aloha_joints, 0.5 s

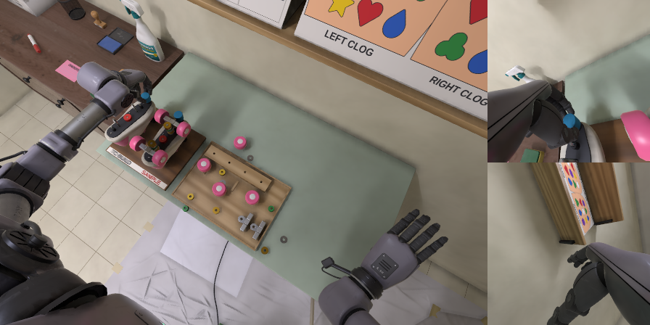R joints -26 1 136 124 21 -151, 443 -255 299, 75 -49 -44, 58 16 80, 96, tips 15 -12 123, 26 105 124, 5 106 125, -16 106 122, -40 102 103. L joints -4 52 87 39 -50 23, 460 610 160, -1 -1 -100, -94 -34 1, 22, tips 15 -28 124, 22 -65 125, 5 -66 125, -12 -42 56, -28 -40 50. Torso joints 602. Base. Head 33 69. Camera 207 30 869, 30 20 -93, 54 -84 0
[-0.069, 0.906, 1.524, 0.674, -0.875, 0.405, 0.23, 0.015, -0.028, 0.124, 0.022, -0.065, 0.125, 0.005, -0.066, 0.125, -0.012, -0.042, 0.056, -0.028, -0.040, 0.050, -0.461, 0.009, 2.373, 2.156, 0.366, -2.635, 1.00, 0.015, -0.012, 0.123, 0.026, 0.105, 0.124, 0.005, 0.106, 0.125, -0.016, 0.106, 0.122, -0.040, 0.102, 0.103, 0.602, 0.000, 0.000, 0.000, 0.575, 1.201]

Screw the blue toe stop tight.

[-0.029, 0.989, 1.433, 1.137, -0.833, -0.220, 0.08, 0.016, -0.045, 0.119, 0.021, -0.057, 0.123, 0.005, -0.059, 0.122, -0.012, -0.042, 0.056, -0.027, -0.039, 0.051, -0.461, 0.005, 2.373, 2.153, 0.364, -2.636, 1.00, 0.015, -0.012, 0.123, 0.026, 0.105, 0.124, 0.005, 0.106, 0.125, -0.016, 0.106, 0.122, -0.040, 0.102, 0.103, 0.602, 0.000, 0.000, 0.000, 0.572, 1.200]
